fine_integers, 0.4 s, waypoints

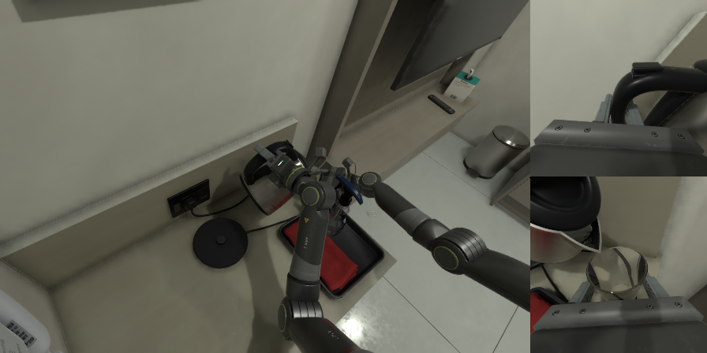R 736 142 787, 43 79 -43, 88 -48 0, 78. L 677 338 993, 83 54 -14, 19 -51 -84, 24. Camera 148 446 1531, 63 -15 -76, -10 -99 11
73627,14167,78692,-19618,-11591,-12353,7794,67716,33794,99269,-18140,3910,-11267,2350

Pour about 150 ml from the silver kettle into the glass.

73533,14107,78455,-19650,-11630,-12311,7400,67676,33751,99478,-18199,3831,-11348,0
